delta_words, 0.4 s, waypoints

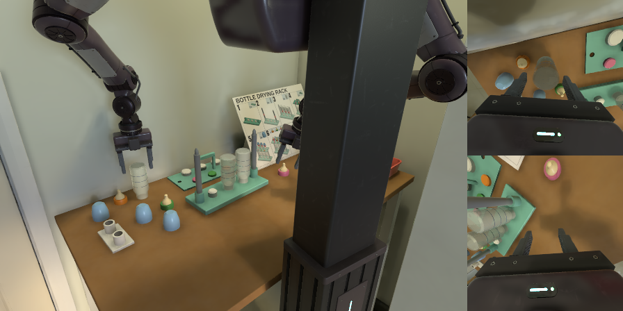R 173 440 909, -26 96 13, 96 28 -9, 53. L -319 441 888, 0 100 0, 92 0 39, 74. Base. Camera 556, -1 41 91, 100 1 0

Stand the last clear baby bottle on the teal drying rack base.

R right 0 tipaway 0 L down 12 away 2 tipaway 0 close 2 B500500500
